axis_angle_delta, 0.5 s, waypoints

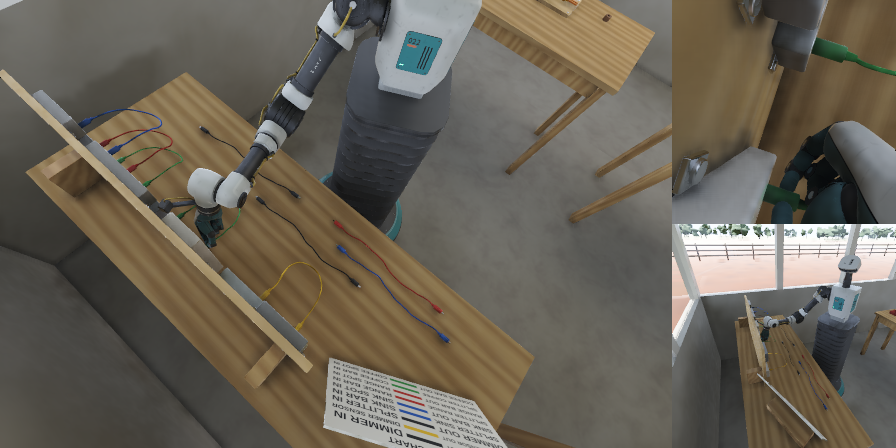R 578 -447 85, 66 35 -66, -39 -59 -71, 1, tips 17 35 106, 19 57 108, 7 45 62, -10 44 55, -22 42 50. Base. Camera 811 -128 1009, -39 2 -92, -20 97 11

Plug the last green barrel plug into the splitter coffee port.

position: 0.1 0.0 0.0; gripper: 0.0; thumb: 0.1 0.6 -0.3; index: 0.1 -0.7 -0.3; middle: 0.0 0.0 0.0; ring: 0.0 0.0 0.0; little: 0.0 0.1 0.0
base: 0.0 0.0 0.0
